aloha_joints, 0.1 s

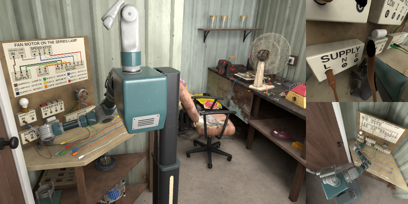R joints 10 41 -15 78 -8 -77 130, 505 -532 801, 44 -23 -87, -31 -95 9, 16, tips 17 25 106, 17 69 107, 6 44 75, -10 40 66, -22 39 59. Torso joints 770. Base. Camera 248 788 1520, -31 -88 -35, -94 34 0
[0.170, 0.719, -0.255, 1.365, -0.148, -1.346, 2.268, 0.16, 0.017, 0.025, 0.106, 0.017, 0.069, 0.107, 0.006, 0.044, 0.075, -0.010, 0.040, 0.066, -0.022, 0.039, 0.059, 0.770, 0.000, 0.000, 0.000]

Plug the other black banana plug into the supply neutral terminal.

[0.179, 0.713, -0.258, 1.345, -0.153, -1.333, 2.268, 0.17, 0.017, 0.024, 0.107, 0.017, 0.069, 0.107, 0.006, 0.044, 0.075, -0.011, 0.040, 0.066, -0.021, 0.039, 0.059, 0.770, 0.000, 0.000, 0.000]
